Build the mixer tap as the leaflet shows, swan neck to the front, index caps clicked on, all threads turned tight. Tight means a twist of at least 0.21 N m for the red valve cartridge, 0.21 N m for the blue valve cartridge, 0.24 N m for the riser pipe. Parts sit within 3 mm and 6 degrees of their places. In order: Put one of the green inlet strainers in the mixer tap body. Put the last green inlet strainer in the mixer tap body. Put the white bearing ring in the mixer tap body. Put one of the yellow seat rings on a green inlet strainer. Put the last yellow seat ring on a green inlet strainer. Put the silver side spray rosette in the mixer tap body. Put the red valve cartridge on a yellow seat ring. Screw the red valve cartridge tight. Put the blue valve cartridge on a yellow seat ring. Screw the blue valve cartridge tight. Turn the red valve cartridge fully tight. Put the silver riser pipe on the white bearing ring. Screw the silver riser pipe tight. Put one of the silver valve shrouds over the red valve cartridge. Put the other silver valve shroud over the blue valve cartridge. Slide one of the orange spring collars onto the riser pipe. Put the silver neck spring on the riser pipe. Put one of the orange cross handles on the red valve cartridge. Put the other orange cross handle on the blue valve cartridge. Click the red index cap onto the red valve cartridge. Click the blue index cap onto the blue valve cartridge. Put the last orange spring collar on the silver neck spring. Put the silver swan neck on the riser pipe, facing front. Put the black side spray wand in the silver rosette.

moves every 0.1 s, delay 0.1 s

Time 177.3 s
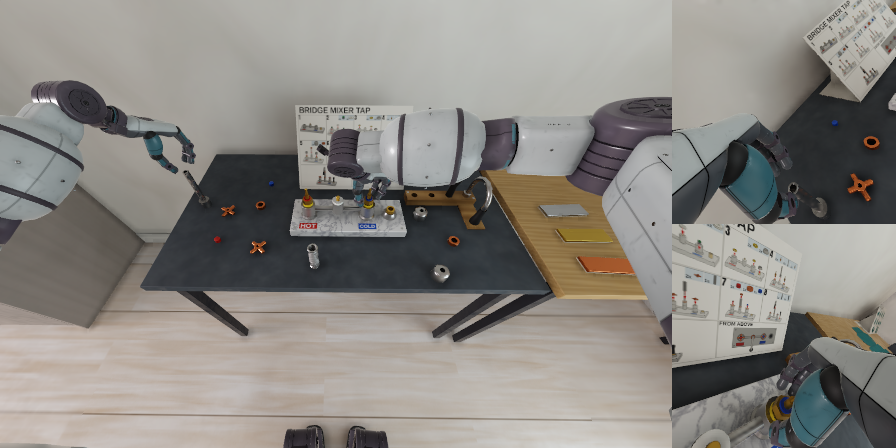C551 R528629380501600500571500571045t521525653i534591655m509591655e613546323 L380610395500600499464499407034t521469653i534415655m509415654e353583264 E501552

R500500500500448502500e544485471
R501500499499448502500
R501498500500450502500e535487473
R501500500500455502500
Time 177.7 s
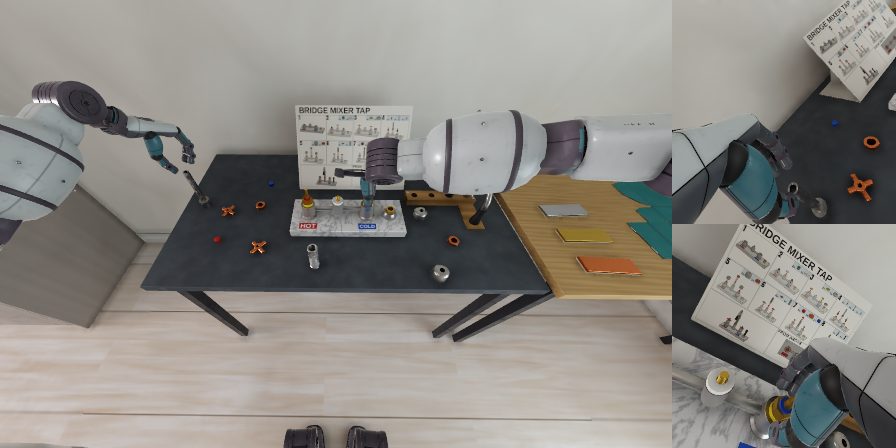C551 R528629380502600499512500599046t521525653i534591655m509591655e630540313 L380610395500600499464499407034t521469653i534415655m509415654e353583264 E501552

R501500500500460502500
R500499501499467502500e511485490
R500500501499472502500e501478498
R500499501499475502500e497475501
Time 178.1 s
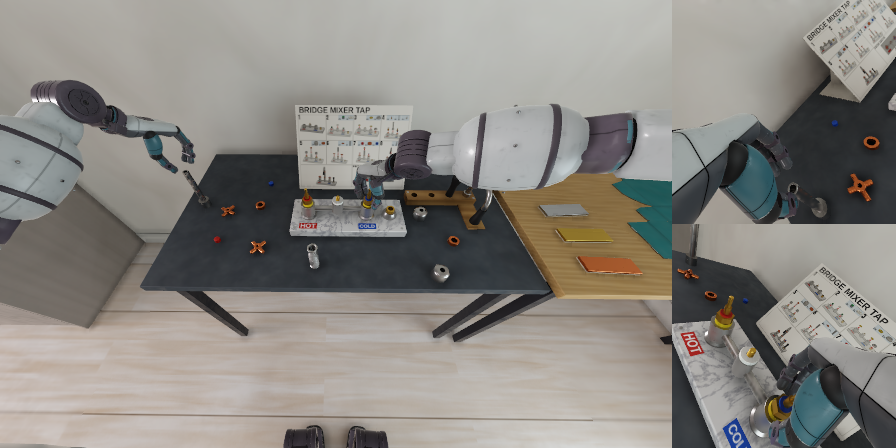C551 R528629380502600500447501584046t521525653i534591655m509591655e637534307 L380610395500600499464499407034t521469653i534415655m509415654e352583264 E501552

R501500500499476502500
R501499501500477501500
R501500501500477501500e501510500
R500500501499478501500e506529497
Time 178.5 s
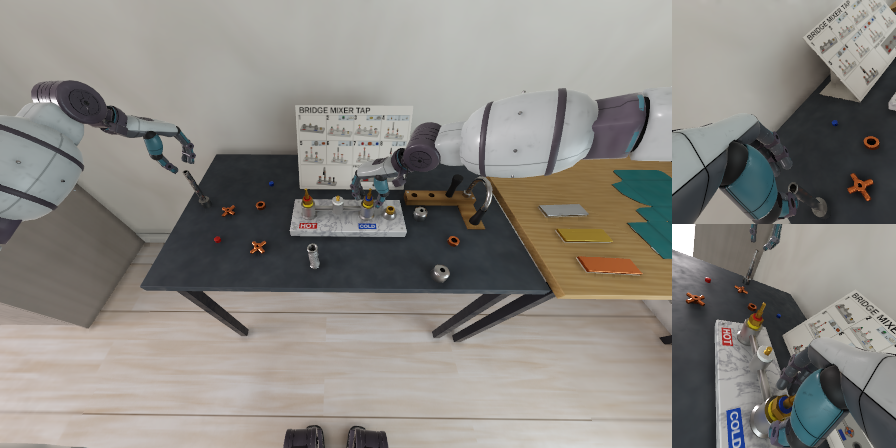C551 R528629380501600501420500560046t521525653i534591655m509591655e636527307 L380610395500600499464499407034t521469653i534415655m509415654e353583264 E501552

R500500501499478501500e505540497
R500500500499476501500e502544498
R499499501499470501500e495551501
R500502500499465500500e487557505
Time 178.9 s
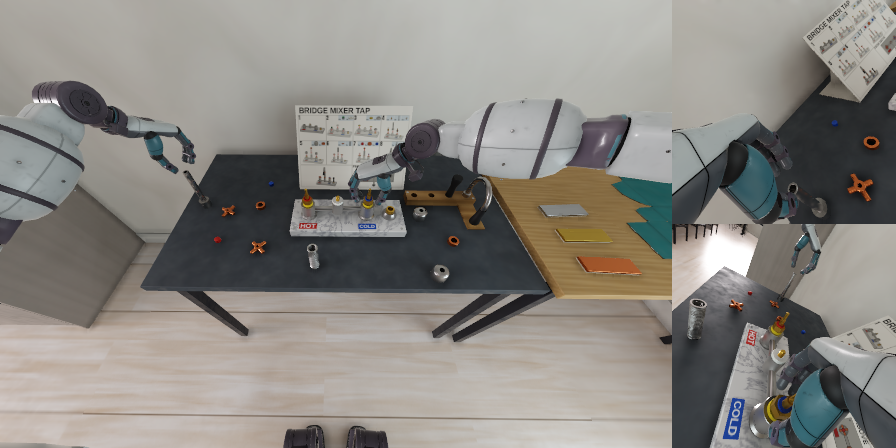C551 R528628380500600501405500530046t521525653i534591655m509591655e638542307 L380610395500600499464499407034t521469653i534415655m509415654e352583264 E501552

R500501501499460500500e477546512
R500502500499454500500
R499500501499450499500
R499500500499448499500e452501533
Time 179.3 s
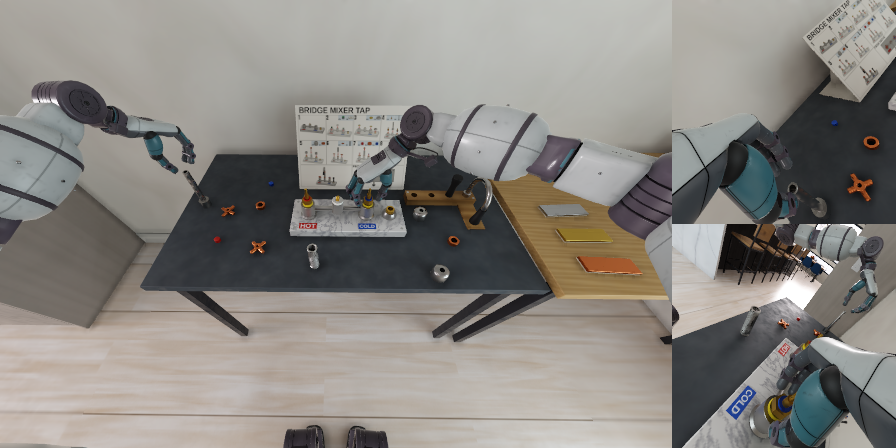C551 R528629380499600501402499482046t521525653i534591655m509591655e629560311 L380610395500600499464499407034t521469653i534415655m509415654e352583264 E501552

R499499501499448499500t500503500i500497500m500497500
R499499501499448498500t501505499m500498499e449493530
R499500500499458497500t500501500i500498500m500499500
R499499500500478497500t500502500i499498500m500499500
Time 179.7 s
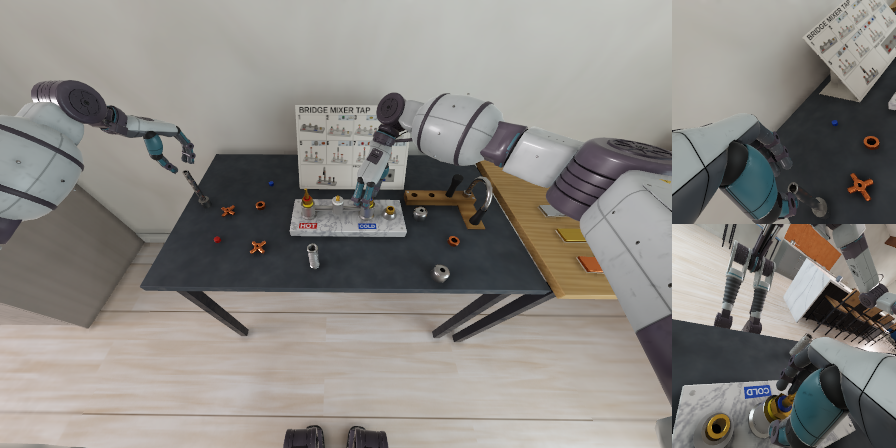C551 R528629380498600500449499414042t521527653i534589655m509589654e610560322 L380610395500600499464499407034t521469653i534415655m509415654e353583264 E501552

R500500500500493498500t500507499i499496499m500496499
Rt500499500i500499500m500499500
Rt500506499i500496499m500497499
Rt500497501i500500501m500500501
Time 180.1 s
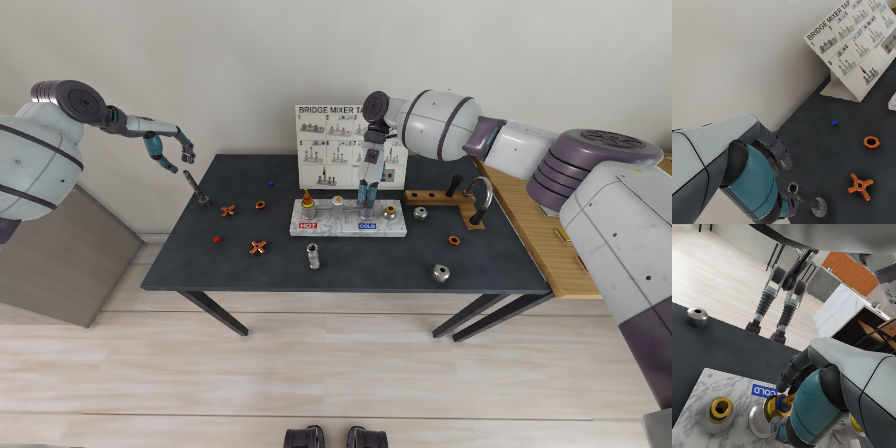C551 R528628380499600500467500405034t521532652i533586654m509586654e604559325 L380610395500600499464499407034t521469653i534415655m509415654e352583264 E501552

Rt500502501i500497501m500497501
Rt500502501i500496501m500496501
Rt500504500i500493500m500495500
Rt500505500i500492499m500494500
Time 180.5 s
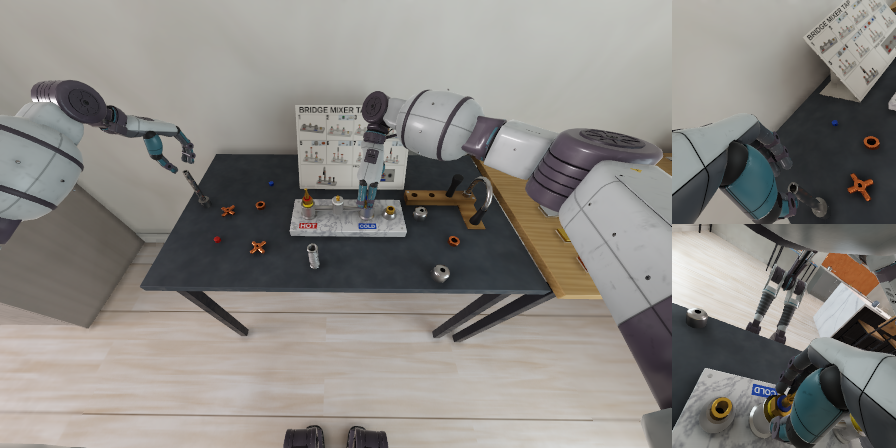C551 R528628380500600500467500406032t521532653i534583655m509584655e604559325 L380610395500600499464499407034t521469653i534415655m509415654e353583264 E501552

Rt500505500i500497499m500494500
Rt500499500m500495500
Rt501507498i499494498m500497498
R500500501t502519495i498488497m499492496
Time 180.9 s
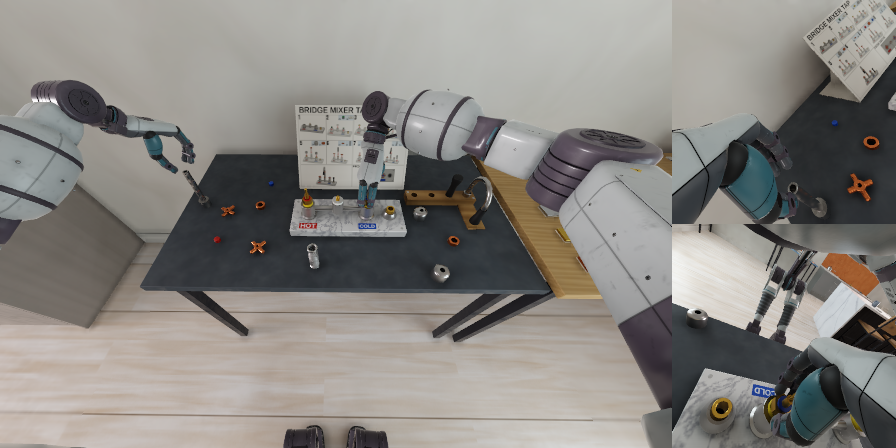C551 R528628380500600500467500406026t521533654i534580655m509579655e604559325 L380610395500600499464499407034t521469653i534415655m509415654e353583264 E501552

Rt503529490i498484495m499488494
Rt503527492
Rt503528490i498484495m499486494
Rt502526492i497485496m500487495
Rt502526491
Rt503529490i497484495m500485494
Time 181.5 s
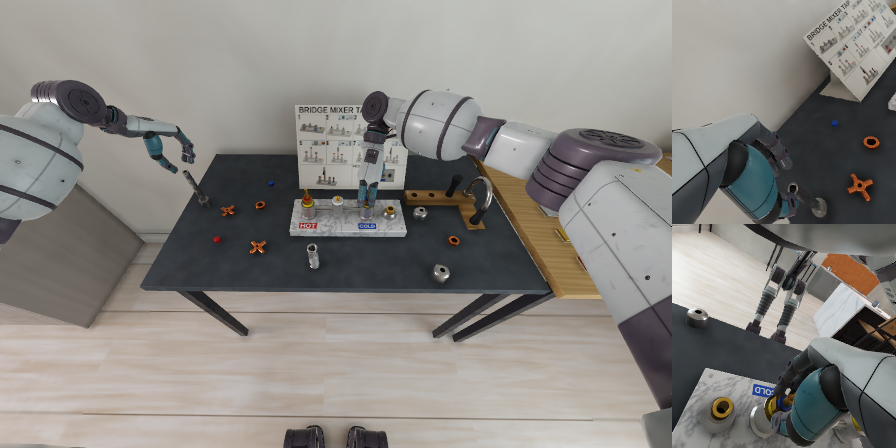C551 R528629380500600500467500406021t522537653i535577655m509579654e604559325 L380610395500600499464499407034t521469653i534415655m509415654e352583264 E501552

hold
hold
R500500500500521500500e518501491
R500500500501542499500
R500500500501552500500e547504474
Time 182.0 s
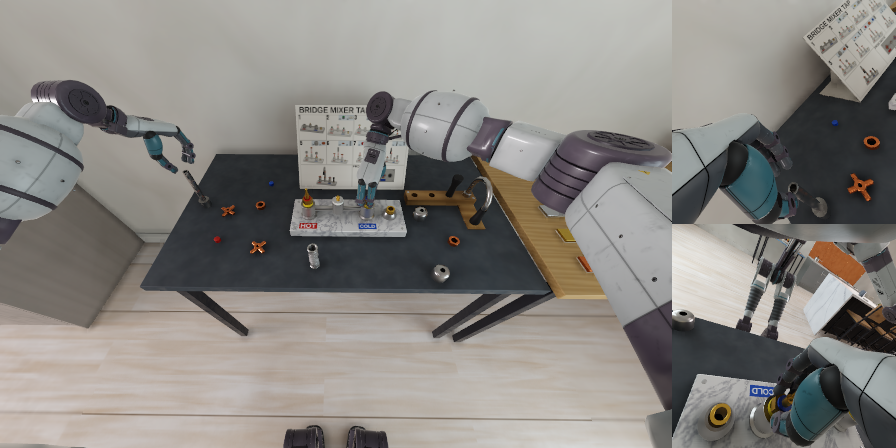C551 R528629380500600500457500410021t523536653i535577655m510578654e607559324 L380610395500600499464499407034t521469653i534415655m509415654e353583264 E501552

R501500500501553501500
R500500500501553501500e548499468
R500500500501551501500
R500500500501546502500e537487473
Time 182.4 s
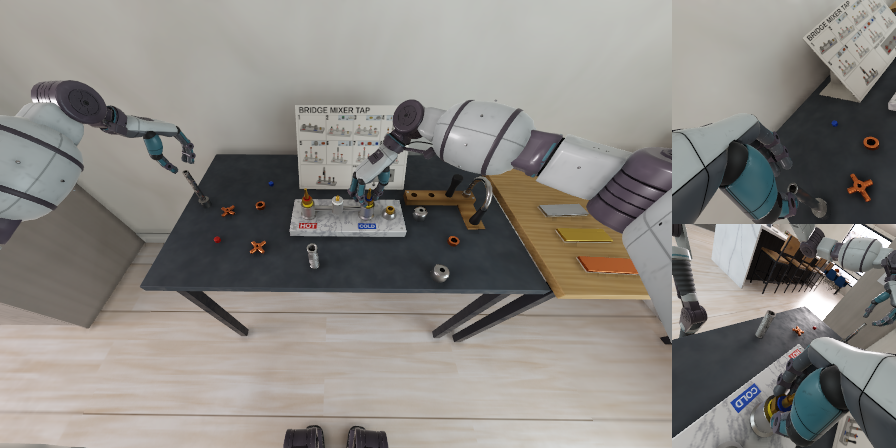C551 R528629380502600500407502464021t522536653i535577655m510578654e625560313 L380610395500600499464499407034t521469653i534415655m509415654e352583264 E501552

R500500500501541502500e530480479
R500500500501537501500
R500500500501533501500
R499500500502529501500e512484491
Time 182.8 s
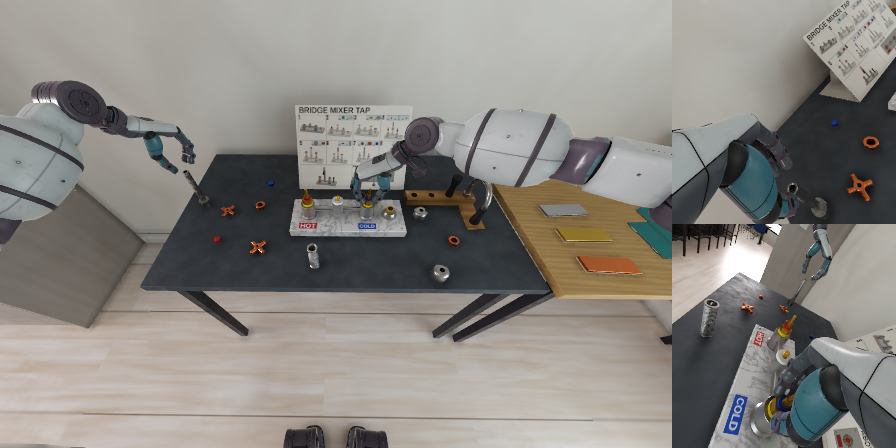C551 R528628380501600499405501531021t522536653i535576655m509578654e638553305 L380610395500600499464499407034t521469653i534415655m509415654e352583264 E501552

R499500500501528500500e507481496
R500500500501528500500
R499500500501529500500
R499500500501529499500e499504500
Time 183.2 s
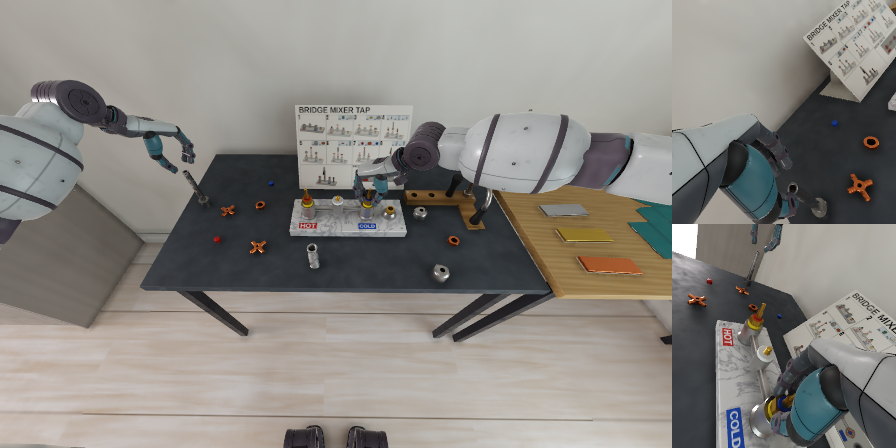C551 R528628380500600500425500567021t522536653i535576655m509578654e641547303 L380610395500600499464499407034t521469653i534415655m509415654e352583264 E501552

R499500500501530499500
R499500500501535499500
R499500501501539499500e487513511
R499500501501543499500
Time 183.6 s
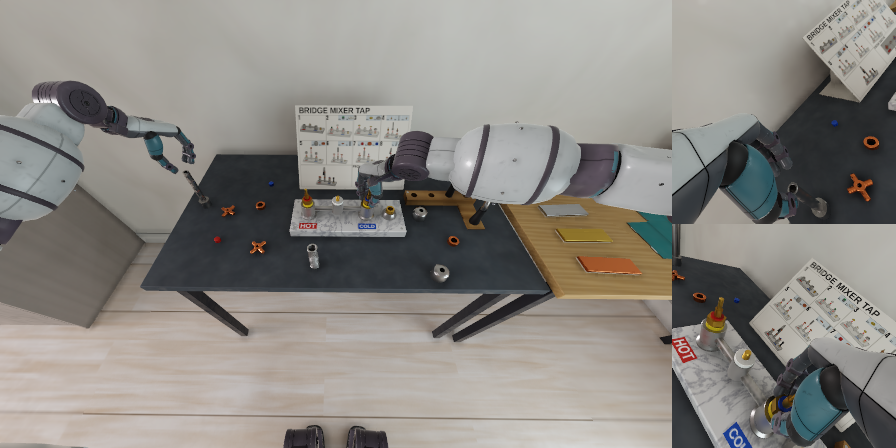C551 R528629380499600499465500594021t521536653i535576655m509578654e640551303 L380610395500600499464499407034t521469653i534415655m509415654e352583264 E501552

R499499501501548499500e470513524
R499499501500551499500t504531489i497487495m499487494
R499499501500552498500e455514531
R499499501500553497500
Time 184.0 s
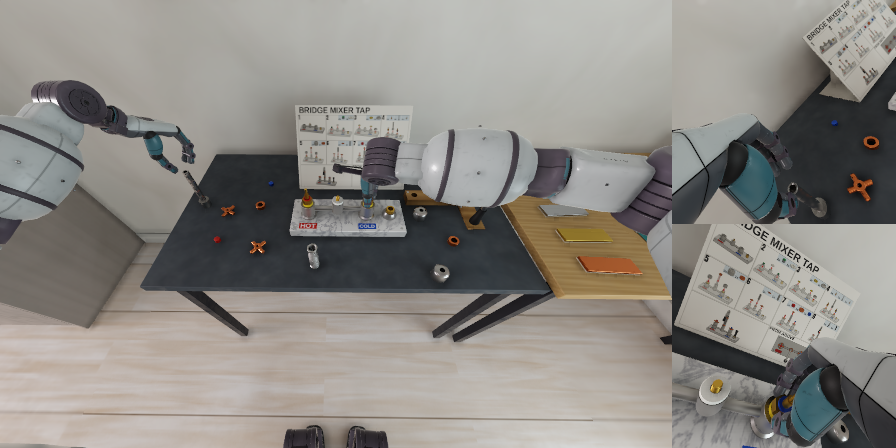C551 R528629380498600500533501594021t521536653i535576655m509578654e630557311 L380610395500600499464499407034t521469653i534415655m509415654e352583264 E501552

R498499501500552497500e450510529
R498499501499552498500e450488530
R499499501499552498500e450468531
R499498501499541497500t502516496i498493498m499492497e462468523
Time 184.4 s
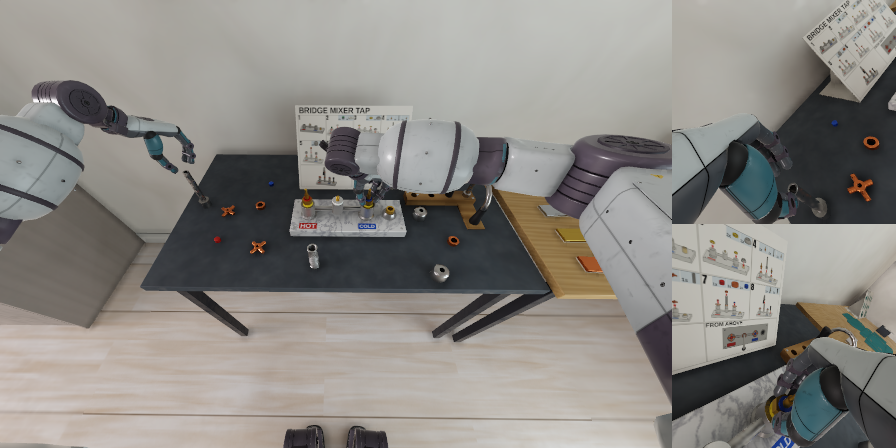C551 R528629380498600501589502545021t520536653i534576654m509579654e611560322 L380610395500600499464499407034t521469653i534415655m509415654e352583264 E501552

R499498501499521498500t500499500i500499500m500499500
Ri500501500m501500500
R500498500499500499500t501499500m501500500
Rt501499500i500501500
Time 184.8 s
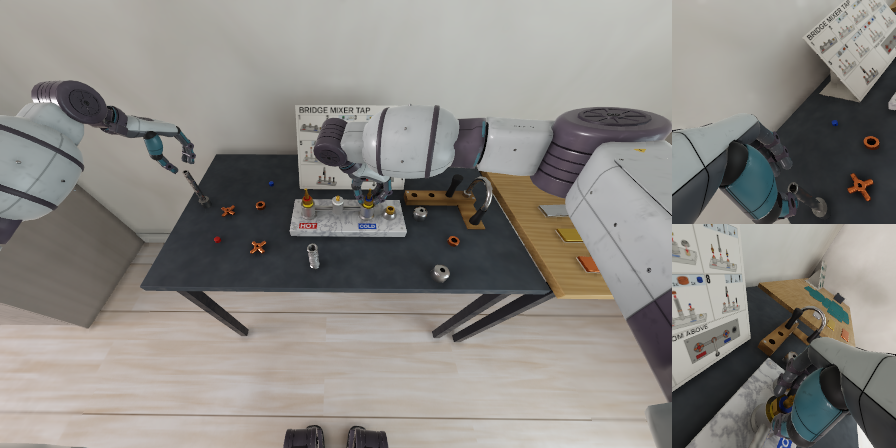C551 R528629380499600501598501518024t520535653i535577655m509581655e602552327 L380610395500600499464499407034t521469653i534415655m509415654e353583264 E501552

Ri500501500m499500500
Rt500495500i500505500m499504499
R500500500t501493500i500511500m499508499
Rt501495500i499510500m500509499
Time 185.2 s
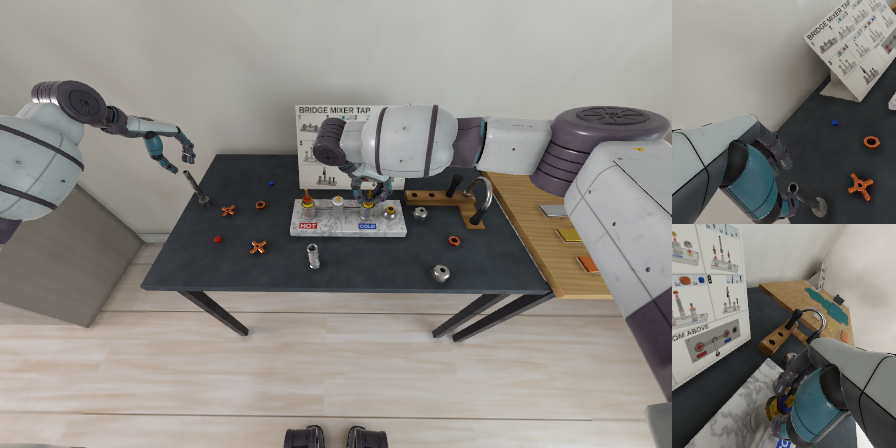C551 R528629380500600500598500519027t520533653i535579655m509582655e601552328 L380610395500600499464499407034t521469653i534415655m509415654e353583264 E501552

Ri499505500m500504500
hold
Rm500498500
R500500500500489500500t500497500i500502500m500502500
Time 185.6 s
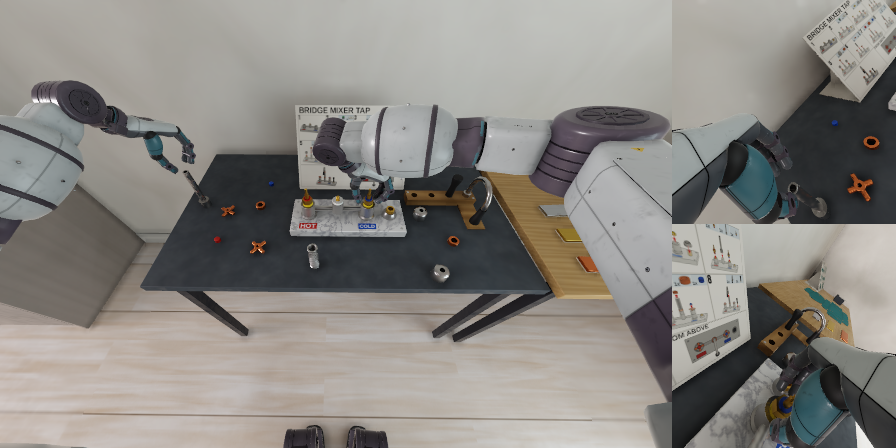C551 R528629380500600500598500519040t521528653i534588655m509589654e601552328 L380610395500600499464499407034t521469653i534415655m509415654e353583264 E501552

R500500500500469500500m500502500e520483493
R501499500500454500500
R502499499500448501500i500501500e540477482
R502500499500448501500
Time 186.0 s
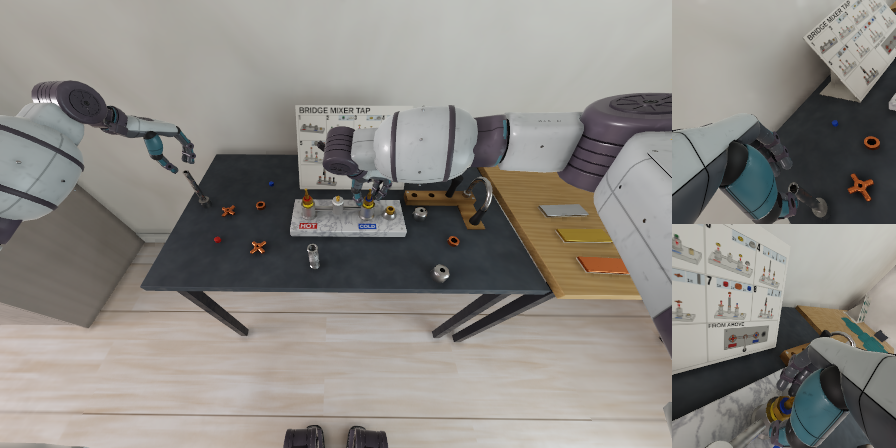C551 R528629380501600500578499562044t521526653i534590655m509591654e608546325 L380610395500600499464499407034t521469653i534415655m509415654e353583264 E501552

R501499500500448501500e545484474
R500500500500448501500
R501500500499448502500e542488470
R501500499499450502500
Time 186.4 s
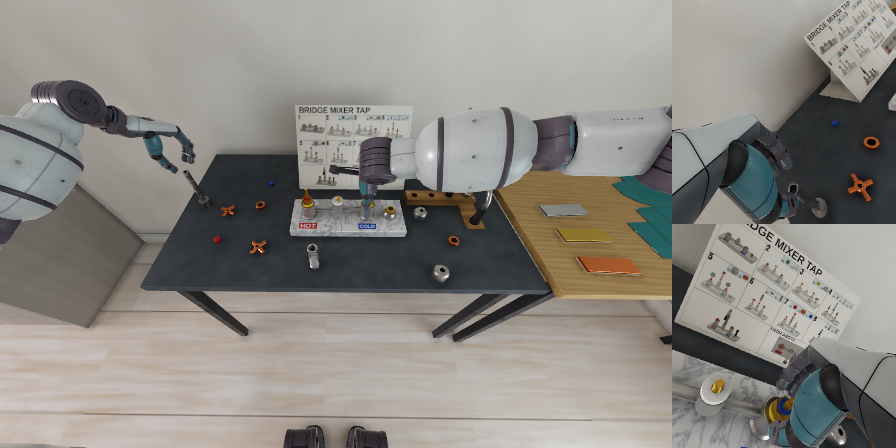C551 R528629380502600500514500599045t521525653i534590655m509591654e625539316 L380610395500600499464499407034t521469653i534415655m509415654e353583264 E501552

R501498500500455503500e528487477
R501500500500460503500
R501499501500466502500
R501500501499472502500e503479496
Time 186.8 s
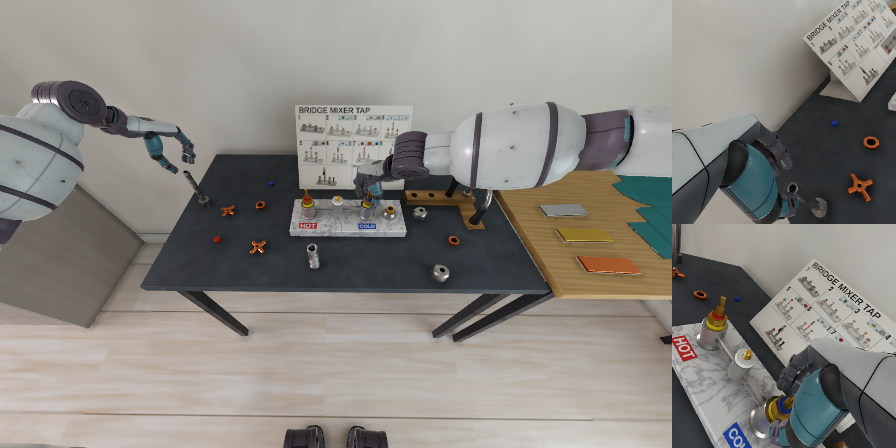C551 R528629380502600500452501588045t521525653i534590655m509591654e636534308 L380610395500600499464499407034t521469653i534415655m509415654e352583264 E501552

R501500501499476502500e495475502
R500499501499478501500
R501500500499478501500
R501499501500478501500
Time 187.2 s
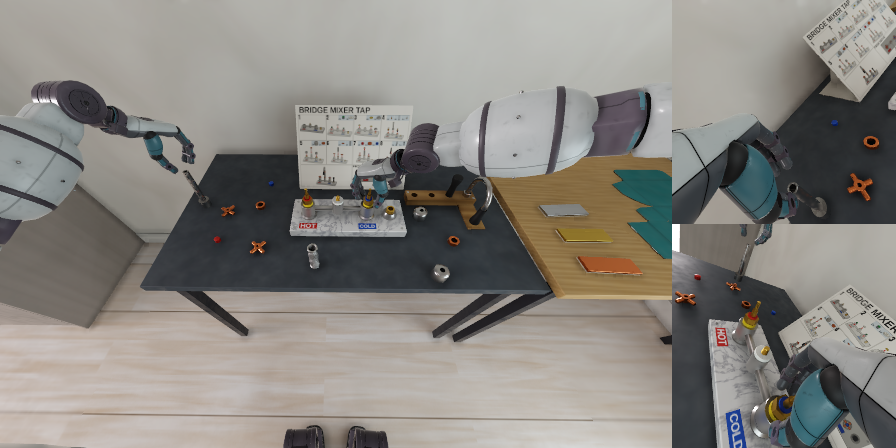C551 R528629380501600500427501568045t521525653i534590655m509591654e635525308 L380610395500600499464499407034t521469653i534415655m509415654e353583264 E501552

R500500501500479501500e505523498
R500500501499479501500e507539497
R501501500499478501500e506544497
R500501500499474500500e501548499
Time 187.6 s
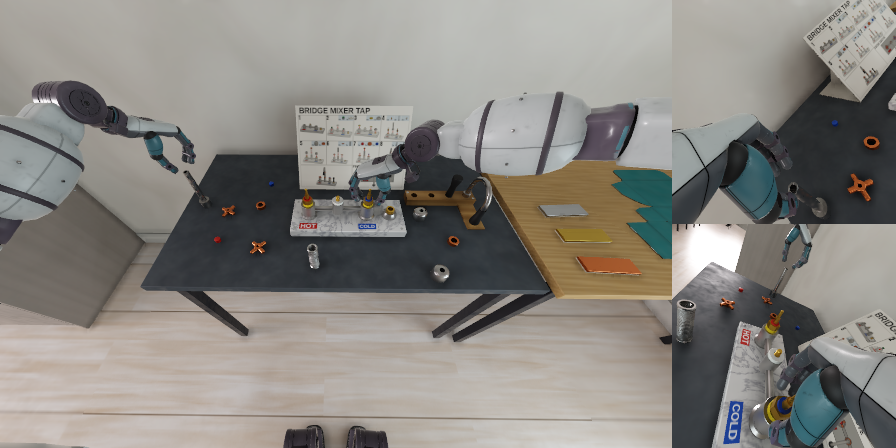C551 R528629380500600500408500539045t521525653i534590655m509591654e637533307 L380610395500600499464499407034t521469653i534415655m509415654e352583264 E501552

R500500500499469500500
R500500501499464500500
R499500501500458500500
R499501501499452500500
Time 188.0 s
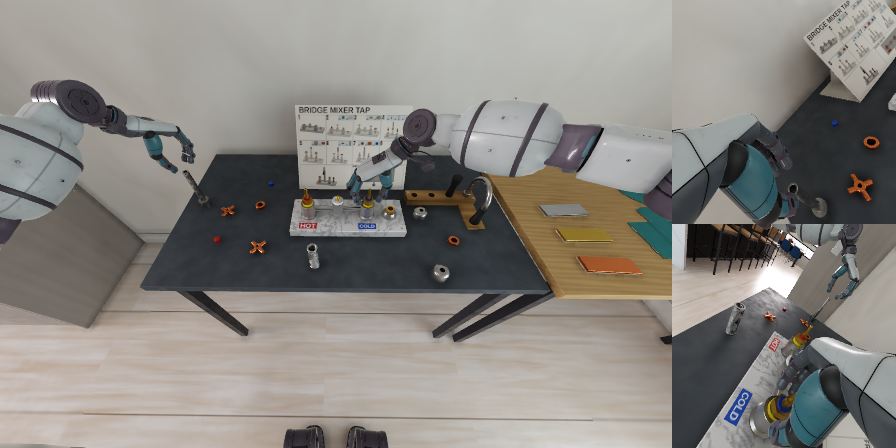C551 R528628380500600501400500492045t521525653i534590655m509591654e634549309 L380610395500600499464499407034t521469653i534415655m509415654e352583264 E501552

R499500501499449499500e455508530
R499500501499448499500t500501500i500498500m500499500
R499499501499448498500i500499500m501500500e449497530
R499501500499450498500t501507499i500496499m500497499
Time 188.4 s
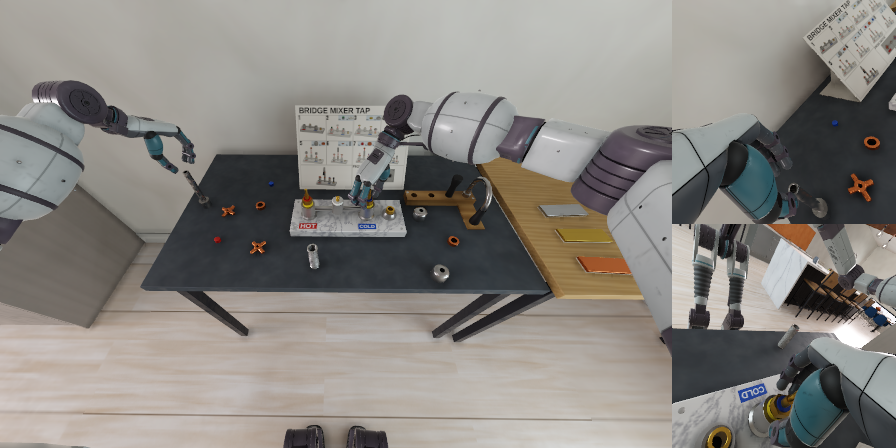C551 R528629380498600501432499426044t521526653i534590655m509590654e618554319 L380610395500600499464499407034t521469653i534415655m509415654e353583264 E501552

R499499501500465498500t500502500i500498500m500498500e465493518
R500499501500485497500t500503500i500498500
Rt500498501i500501501m500501501
Rt500501500i500499500m500499500
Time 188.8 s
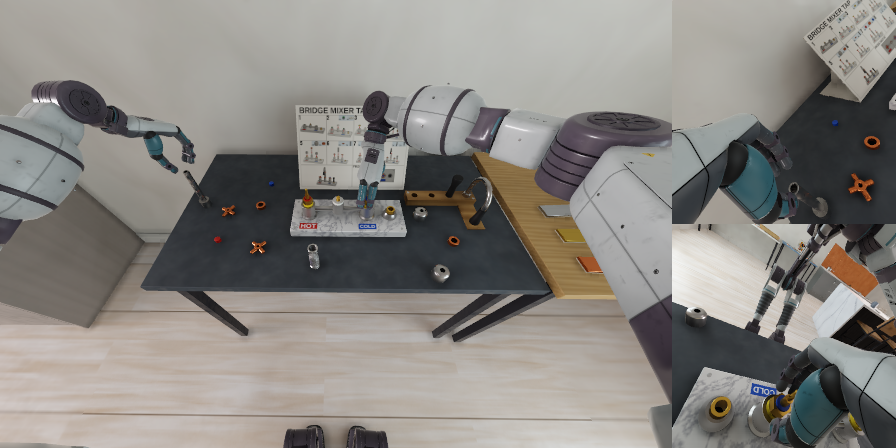C551 R528629380499600500467500406038t521529653i534587655m509588654e605553326 L380610395500600499464499407034t521469653i534415655m509415654e353583264 E501552

Rt501510498i499494499m500495499
Rt500502500i500496500m500498500
Rt500503500i500495500m500496500
Rt499496501i500496500m500496501
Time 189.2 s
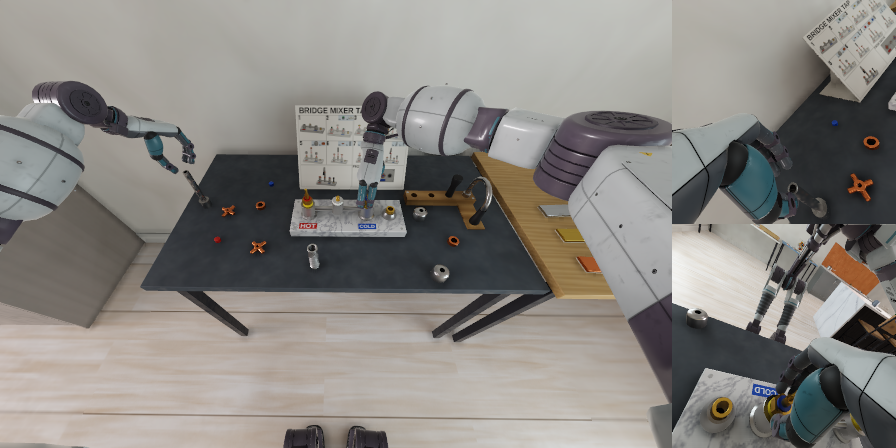C551 R528629380500600500467500406031t522533653i533584655m509586654e604553326 L380610395500600499464499407034t521469653i534415655m509415654e353583264 E501552

Ri500495500
Ri500499500m500495500
Ri500501500m500495500
Rm500495500
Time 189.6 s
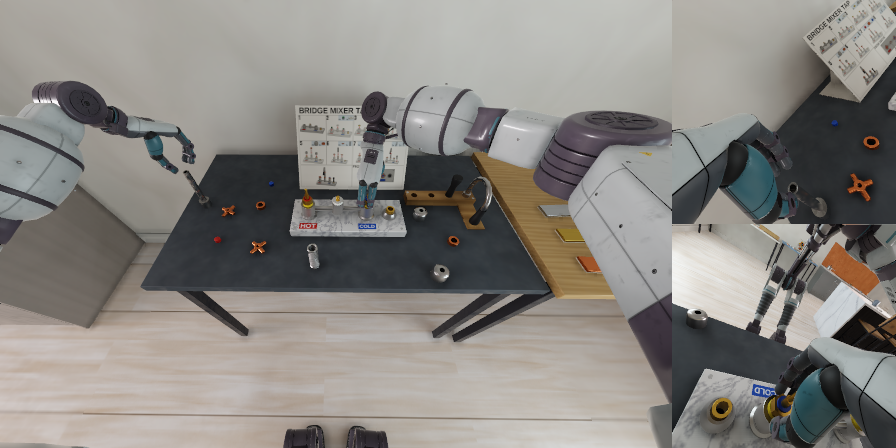C551 R528629380500600500467500406030t521531653i534581655m509581655e604553327 L380610395500600499464499407034t521469653i534415655m509415654e353583264 E501552

Rt500507499i499495499m500497499
Rt502519495i499488497m499492496
Rt503530491i498483495m499487493
R501500501500501500500t503528491i498484495m499486494
R500500500500517500500t502523493i498486496m500488495
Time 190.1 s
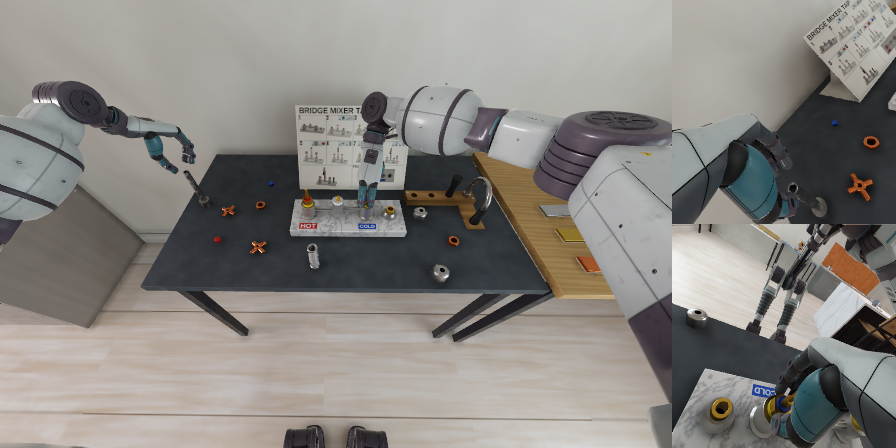C551 R528629380500600500467500406023t522536652i534579654m509579654e604553327 L380610395500600499464499407034t521469653i534415655m509415654e353583264 E501552

R500500500500537500500t502520494i498488497m500489496e533503484
R501500500501549501500t502523493i497487496m500488495
R501501500501552501500t502526491i497486495m499486494e549500472
R500501500501553501500t502528490i497485495
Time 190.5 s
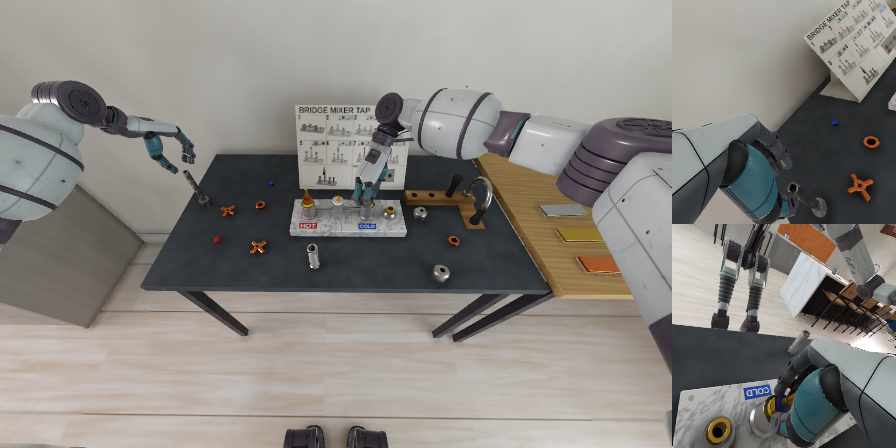C551 R528628380501600500430501429022t522536652i534578655m509578654e615553321 L380610395500600499464499407034t521469653i534415655m509415654e353583264 E501552

R500501500501552501500e545491469
R500500500501547502500
R500500500501541502500e528484479
R500500500501537501500
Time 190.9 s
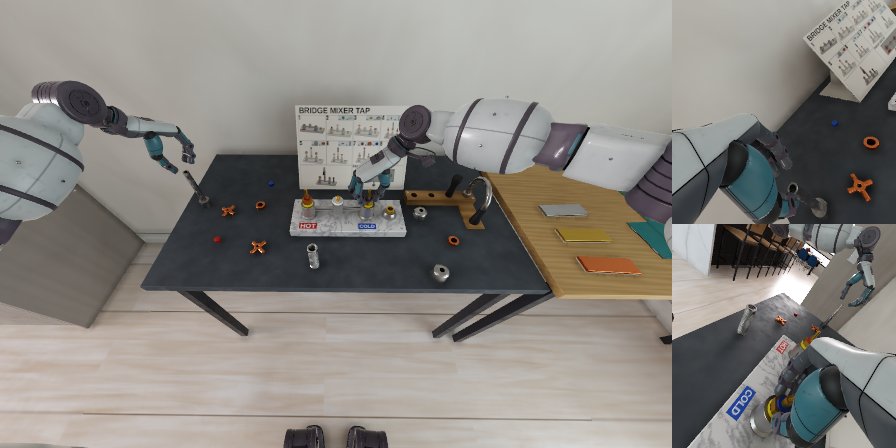C551 R528629380502600500401502487022t522536652i534578654m509578654e632550310 L380610395500600499464499407034t521469653i534415655m509415654e352583264 E501552

R499500500501532501500
R499500500501528501500e509480493
R500500500501527500500
R499500500501527500500e506502494
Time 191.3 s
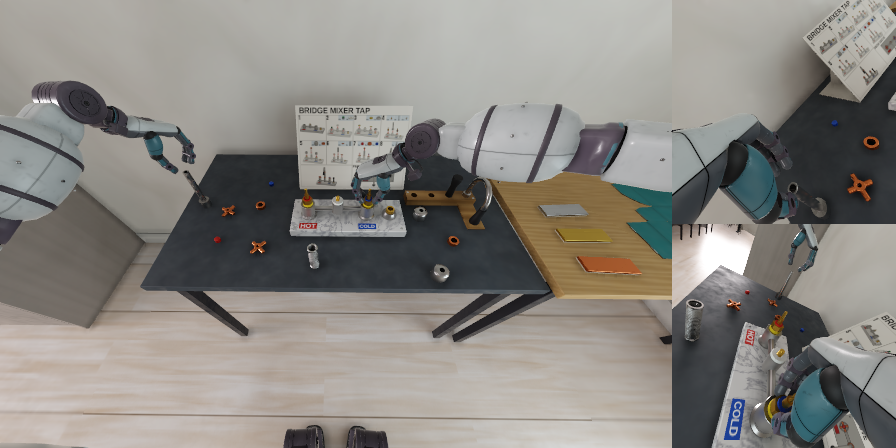C551 R528629380500600499409501542022t521536652i534578654m509578654e639542306 L380610395500600499464499407034t521469653i534415655m509415654e352583264 E501552

R499500500501528500500e508516492
R500500500501529500500
R500500500501530500500
R499500501501534500500
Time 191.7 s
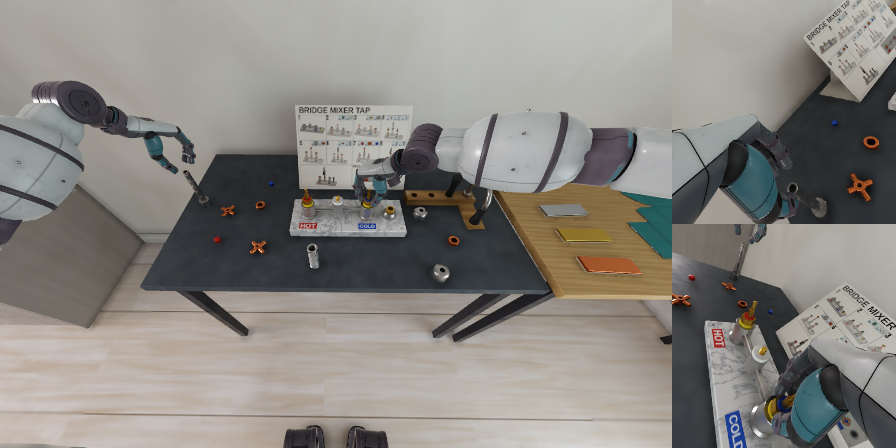C551 R528629380500600499429501571022t521536652i534577654m508578654e641544303 L380610395500600499464499407034t521469653i534415655m509415654e352583264 E501552

R499500501501538499500
R499500501501542499500e482514515
R499500501501546499500
R499500501500550499500e465513527
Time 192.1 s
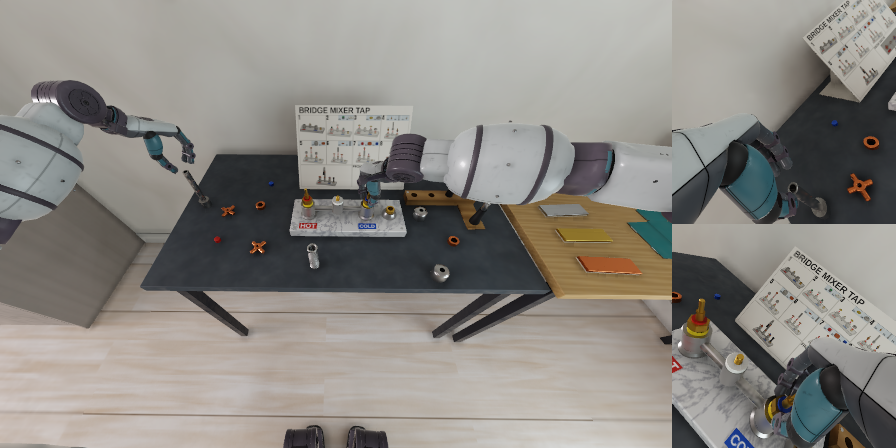C551 R528629380499600500481500598022t521536652i534577654m508578654e637550306 L380610395500600499464499407034t521469653i534415655m509415654e352583264 E501552

R499499501500552498500
R499499501500552498500e453515530
R499499501500552498500e450514529
R498499501499552498500e449498530
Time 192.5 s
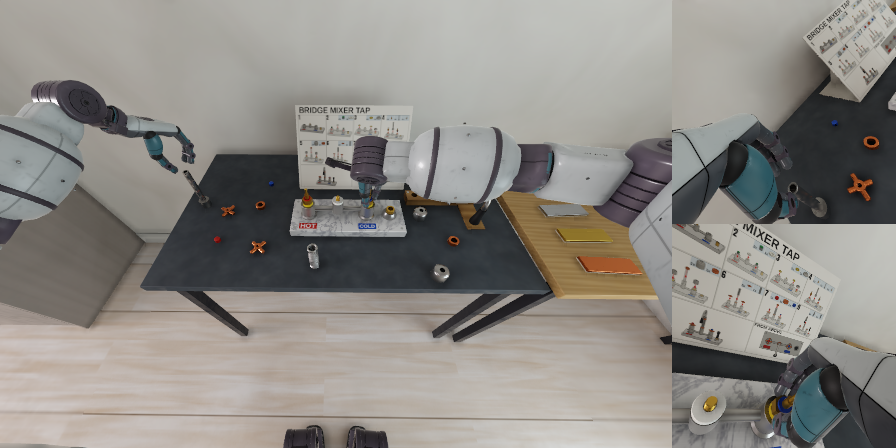C551 R528629380498600500552501585022t520536652i534577654m508578654e623557316 L380610395500600499464499407034t521469653i534415655m509415654e353583264 E501552

R498499501499552498500e449476531
R499499501499548497500t504521494i498490497m500491497e454465527
R499498501499529497500t501506499i500497499m500497499e470476516
R499498501498511498500t500499500i500501500m500500499
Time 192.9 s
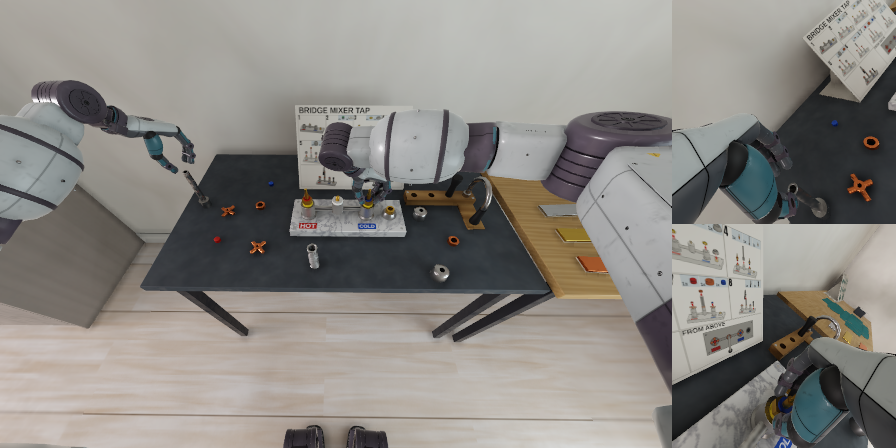C551 R528629380498600501594501535022t519536652i534577654m508578654e604551327 L380610395500600499464499407034t521469653i534415655m509415654e352583264 E501552

Rt501499500m500500499
R500499500499500500500t501499500i500501500
R499499499t501499500i500501500m500500499
Rt501497500i500504500m500502500
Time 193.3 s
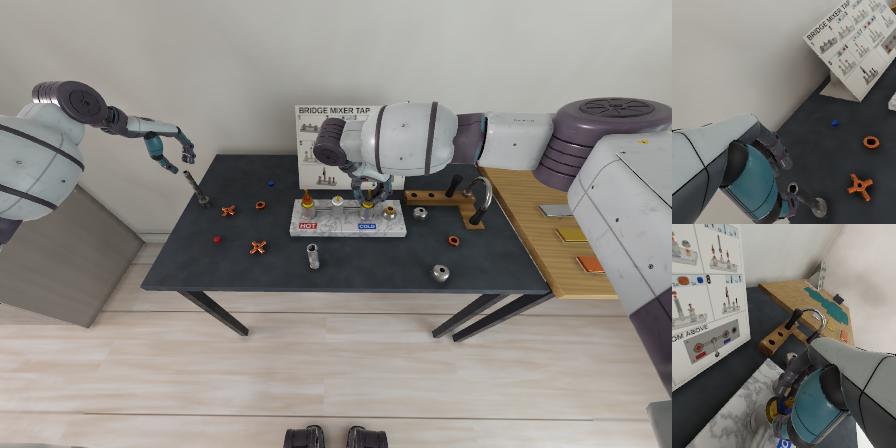C551 R528629380500600500598500518026t519533653i534578654m508581654e601549328 L380610395500600499464499407034t521469653i534415655m509415654e352583264 E501552

Rt501493500i500509500m500507500
Rt501495500i499510500m500508500
Ri500506500m500505500
hold
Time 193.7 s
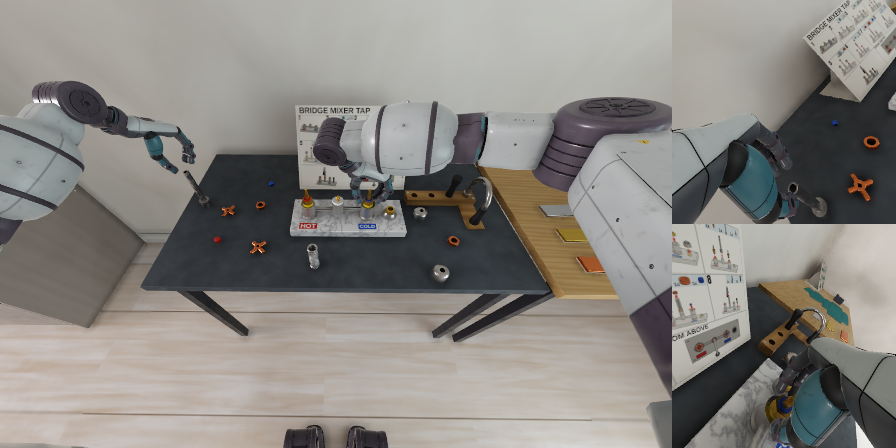C551 R528629380500600500598500519038t520528653i534586654m508587654e601549328 L380610395500600499464499407034t521469653i534415655m509415654e353583264 E501552

Ri500499500
Rt501500500
Rt501500501
hold
R500500500500495500500t500497500i500503500m501502500
R500500500500476500500t500498500e515487495
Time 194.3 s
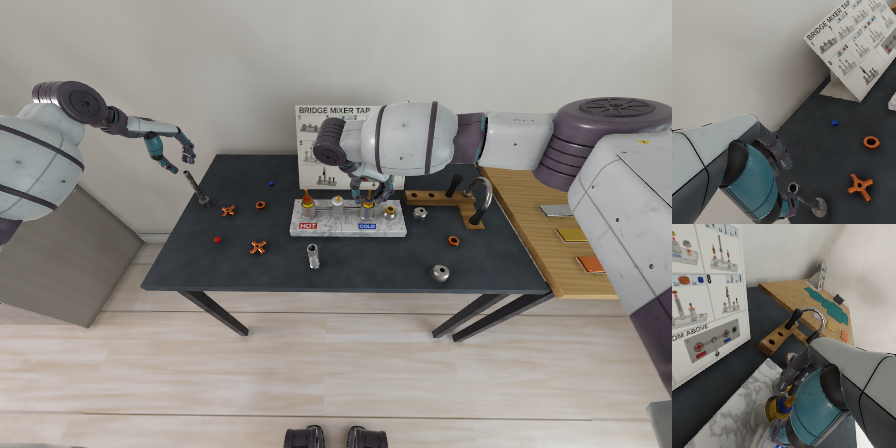C551 R528629380500600500598500519040t521528653i533588654m508588654e601549328 L380610395500600499464499407034t521469653i534415655m509415654e353583264 E501552

R500500501500457500500
R501499500500448500500e539478483
R502499499500446501500e544479478
R501500499500446501500
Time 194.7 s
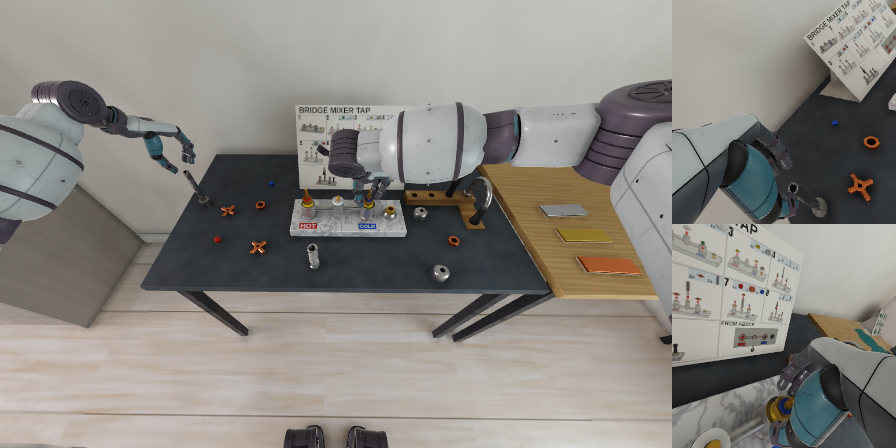C551 R528629380501600500576500565045t521526653i533590654m509590654e610542325 L380610395500600499464499407034t521469653i534415655m509415654e353583264 E501552

R501500499500447501500e546487471
R501500500500446502500e543486470
R501499500500447502500
R501500499500453502500e530490476
